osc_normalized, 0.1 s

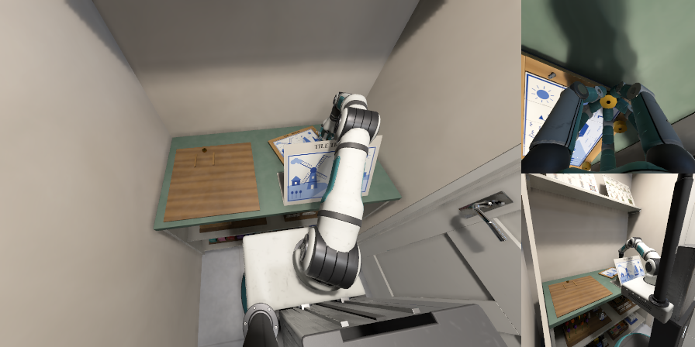R 698 -309 37, 0 0 -100, -98 18 0, 21, tips 0 -18 147, 17 -5 147, 11 15 146, -12 16 147, -17 -5 147. Base. Head -8 56. Camera 14 176 778, 55 -7 -83, -13 -99 0

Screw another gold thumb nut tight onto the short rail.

[0.000, -0.003, 0.001, -0.001, 0.000, 0.100, 0.72, 0.000, -0.010, 0.003, 0.013, -0.003, 0.003, 0.007, 0.010, 0.004, -0.006, 0.013, 0.003, -0.013, -0.003, 0.003, 0.000, 0.000, 0.000, 0.000, 0.000]
